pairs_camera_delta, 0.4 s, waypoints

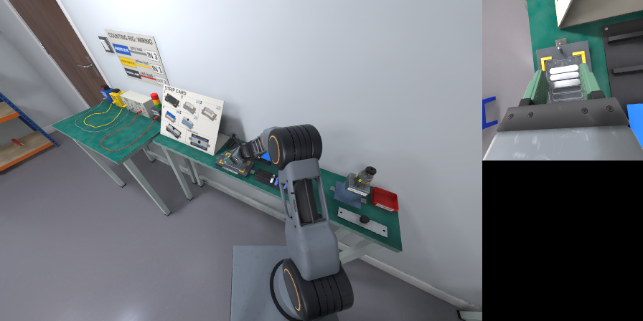R -53 -18 844, -65 20 73, 47 -65 59, 54. Base. Camera 667, 0 -67 -74

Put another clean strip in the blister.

position x=-1 y=+2 z=+4 rotation rx=+0.5 ry=+0.0 rz=+0.0 grip=+10 | base forward=+0 left=+0 turn_left=+0.0
